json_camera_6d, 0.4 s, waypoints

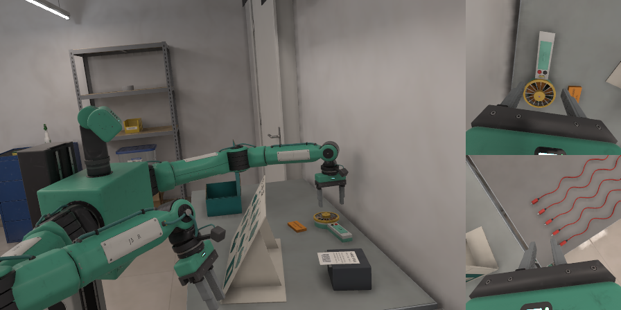R -38 324 842, 43 90 5, -32 21 -92, 30. L 391 189 1499, 9 98 20, -99 11 -13, 77. Base. Camera 647, -9 -97 -21
{"right": {"position": [-0.038, 0.324, 0.842], "rotation": [0.842, -0.384, -0.379, -0.320, 0.209, -0.924], "gripper": 0.030}, "left": {"position": [0.391, 0.189, 1.499], "rotation": [0.147, 0.187, -0.971, -0.985, 0.113, -0.127], "gripper": 0.077}, "base": [0.000, 0.000, 0.000]}

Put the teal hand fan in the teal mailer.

{"right": {"position": [-0.038, 0.324, 0.842], "rotation": [0.842, -0.384, -0.379, -0.320, 0.210, -0.924], "gripper": 0.030}, "left": {"position": [0.402, 0.287, 1.520], "rotation": [0.189, 0.181, -0.965, -0.978, 0.120, -0.169], "gripper": 0.077}, "base": [0.000, 0.000, 0.000]}
